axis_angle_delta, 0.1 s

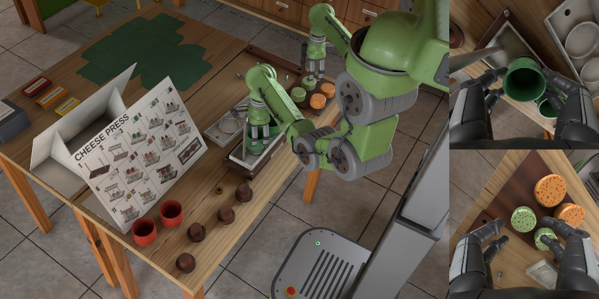R 421 -432 87, 0 0 -100, -67 75 0, 59, tips 19 -38 147, 18 37 146, -18 37 147, -18 -37 146. L 433 -28 92, 0 0 -100, 67 -75 0, 53, tips 19 35 146, 18 -34 146, -18 -34 146, -18 35 146. Base. Camera -14 878 1203, 35 -55 -76, -84 -54 0

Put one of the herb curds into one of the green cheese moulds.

right position: 0.1 -0.1 -2.4; rotation: -0.70 -0.63 0.33 0.1; gripper: 5.9; thumb: 0.0 0.2 -0.1; index: 0.0 -0.1 0.0; middle: 0.0 -0.1 0.0; ring: 0.0 0.1 0.0
left position: -0.1 0.1 -1.4; rotation: -0.73 0.29 0.62 0.1; gripper: 3.8; thumb: 0.0 -1.1 -0.3; index: 0.1 1.7 -0.4; middle: 0.1 1.8 -0.4; ring: 0.1 -1.8 -0.4
base: 0.0 0.0 0.0
